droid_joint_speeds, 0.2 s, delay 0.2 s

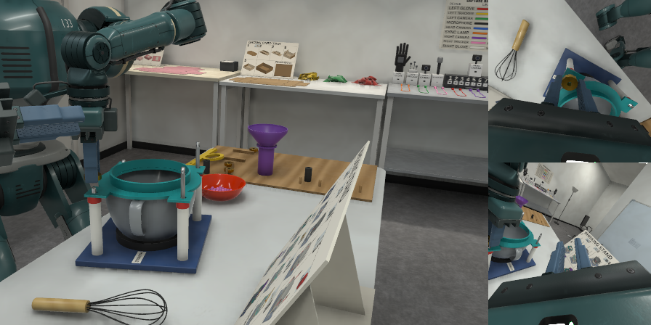R joints 69 57 -69 75 -12 61 -134, 569 -218 307, 24 97 -1, 69 -16 71, 20. L joints 102 -2 -102 81 -76 79 131, 420 -92 173, 0 0 -100, -77 64 0, 29. Torso joints 345. Base. Camera 1096 -540 439, -58 76 -29, 79 62 4

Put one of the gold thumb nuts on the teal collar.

[0.00, 0.00, 0.00, 0.00, 0.00, 0.00, 0.00, 0.82, -0.03, 0.00, -0.03, 0.01, -0.03, -0.03, 0.01, 1.00, 0.000, 0.000, 0.000, 0.00]
